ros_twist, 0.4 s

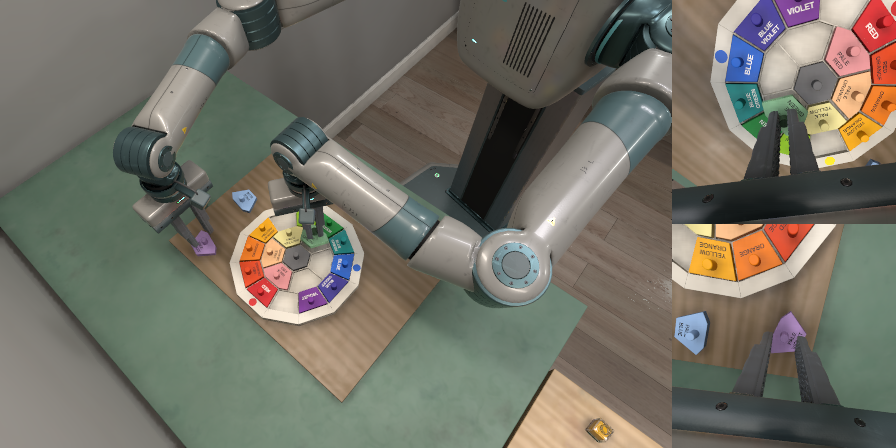R 790 -145 59, -1 0 -100, 97 22 -1, 30. L 600 -2 62, 0 0 -100, 91 -41 0, 10. Base. Camera 796 368 808, -28 -41 -87, -80 61 -3

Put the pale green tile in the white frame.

right_twist: {linear: {x: -0.002, y: 0.002, z: -0.062}, angular: {x: 0.00, y: 0.00, z: 0.00}}
right_gripper: {position: 0.030}
left_twist: {linear: {x: 0.000, y: 0.002, z: -0.045}, angular: {x: 0.00, y: 0.00, z: 0.02}}
left_gripper: {position: 0.000}
cmd_vel: {linear: {x: 0.000, y: 0.000}, angular: {z: 0.000}}
